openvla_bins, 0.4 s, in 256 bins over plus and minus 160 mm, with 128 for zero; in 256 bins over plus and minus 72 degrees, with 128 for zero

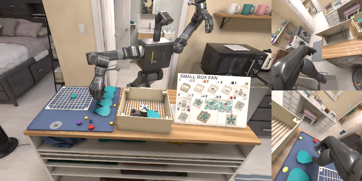R -209 50 866, -3 84 55, -18 53 -83, 11, tips 15 28 124, 15 65 126, 7 44 74, -10 40 66, -21 39 60. L 494 -455 1088, -3 84 55, -39 -51 76, 96, tips 15 12 123, 21 -106 124, 4 -106 125, -13 -107 122, -28 -104 102. Base. Camera 640, 3 -84 -55

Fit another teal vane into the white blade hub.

96 156 149 129 119 122 31 128 128 128 128 128 128 128 128 128 128 128 128 128 128 128 128 128 128 128 128 128 255 128 128 128 128 128 128 128 128 128 128 128 128 128 128 128 128 128 128
